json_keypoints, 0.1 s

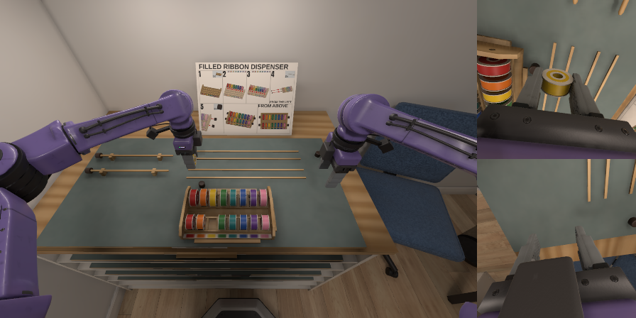R 467 -258 145, -1 0 -100, 100 0 -1, 57. L 557 157 106, 0 0 -100, 100 0 0, 42. Base. Camera 130 0 593, 66 0 -75, 0 -100 0
{"right": {"points": [468.1, -258.1, 265.4, 428.7, -258.2, 145.6, 506.0, -258.2, 145.1]}, "left": {"points": [556.9, 157.7, 226.5, 588.5, 157.4, 106.6, 526.2, 157.2, 106.4]}, "base": [0.0, 0.0, 0.000]}

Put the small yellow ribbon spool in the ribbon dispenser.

{"right": {"points": [467.2, -258.3, 265.7, 427.9, -258.5, 145.9, 505.2, -258.4, 145.5]}, "left": {"points": [506.4, 136.5, 249.3, 532.8, 136.2, 129.4, 480.3, 136.1, 129.3]}}
